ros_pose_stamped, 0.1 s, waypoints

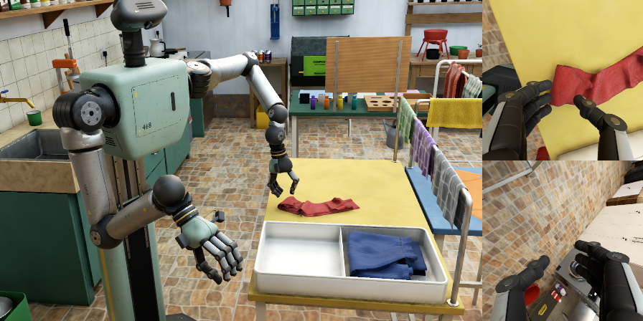R 579 -263 222, 66 0 -75, 75 0 66, 40, tips 0 -30 145, 23 28 147, 0 28 147, -23 28 147. L 306 467 66, 17 4 -98, 96 24 17, 34, tips 0 27 145, 23 -25 147, 0 -25 147, -23 -25 147. Base. Camera 1162 -954 869, -56 74 -37, 81 59 -4
right_pose: {position: {x: 0.5790, y: -0.2628, z: 0.2220}, orientation: {x: 0.661, y: 0.661, z: 0.250, w: 0.252}}
right_gripper: {position: 0.0401}
right_thumb: {thumb_x: 0.0000, thumb_y: -0.0298, thumb_z: 0.1448}
right_index: {index_x: 0.0230, index_y: 0.0280, index_z: 0.1466}
right_middle: {middle_x: 0.0000, middle_y: 0.0280, middle_z: 0.1465}
right_ring: {ring_x: -0.0230, ring_y: 0.0277, ring_z: 0.1467}
left_pose: {position: {x: 0.3063, y: 0.4665, z: 0.0658}, orientation: {x: 0.613, y: 0.785, z: 0.068, w: 0.055}}
left_gripper: {position: 0.0342}
left_thumb: {thumb_x: 0.0000, thumb_y: 0.0266, thumb_z: 0.1448}
left_index: {index_x: 0.0230, index_y: -0.0253, index_z: 0.1466}
left_middle: {middle_x: 0.0000, middle_y: -0.0252, middle_z: 0.1467}
left_ring: {ring_x: -0.0230, ring_y: -0.0246, ring_z: 0.1465}
base: {forward: 0.0000, left: 0.0000, turn_left: 0.000}

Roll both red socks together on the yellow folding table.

right_pose: {position: {x: 0.5788, y: -0.2629, z: 0.2221}, orientation: {x: 0.661, y: 0.660, z: 0.251, w: 0.252}}
right_gripper: {position: 0.0398}
right_thumb: {thumb_x: 0.0000, thumb_y: -0.0299, thumb_z: 0.1447}
right_index: {index_x: 0.0230, index_y: 0.0278, index_z: 0.1466}
right_middle: {middle_x: 0.0000, middle_y: 0.0279, middle_z: 0.1465}
right_ring: {ring_x: -0.0230, ring_y: 0.0273, ring_z: 0.1465}
left_pose: {position: {x: 0.3048, y: 0.4669, z: 0.0476}, orientation: {x: 0.659, y: 0.752, z: 0.008, w: 0.004}}
left_gripper: {position: 0.0349}
left_thumb: {thumb_x: 0.0000, thumb_y: 0.0270, thumb_z: 0.1449}
left_middle: {middle_x: 0.0000, middle_y: -0.0249, middle_z: 0.1466}
left_ring: {ring_x: -0.0230, ring_y: -0.0242, ring_z: 0.1465}
base: {forward: 0.0005, left: 0.0003, turn_left: 0.000}
